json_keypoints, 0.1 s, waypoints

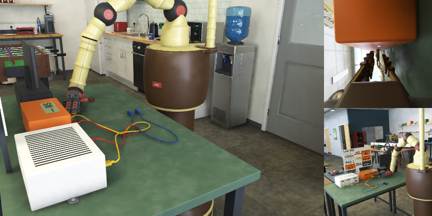R 714 -61 47, 66 75 -4, -2 -4 -100, 25. Base. Camera 1374 848 457, -77 -54 -33, -57 82 1
{"arm": {"points": [635.1, -151.0, 52.0, 714.6, -59.9, 69.5, 713.9, -61.8, 24.5]}, "base": [0.0, 0.0, 0.000]}

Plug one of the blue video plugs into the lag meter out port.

{"arm": {"points": [633.6, -155.3, 52.4, 712.6, -63.8, 69.5, 711.8, -65.8, 24.5]}, "base": [-0.1, -0.3, 0.000]}
